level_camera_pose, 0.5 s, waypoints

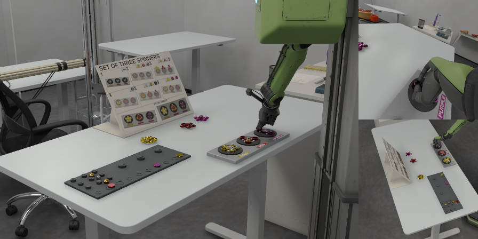R 313 638 1804, -26 95 14, 48 0 88, 6, tips 18 31 107, 18 61 109, 7 45 63, -10 43 57. Camera 668, 0 32 95, 100 0 0
R578660701474595514548500588006t500500500i500500500m500500500r500500500

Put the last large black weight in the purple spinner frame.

R578661701474595514548500588000t500506498i501494498r500500499
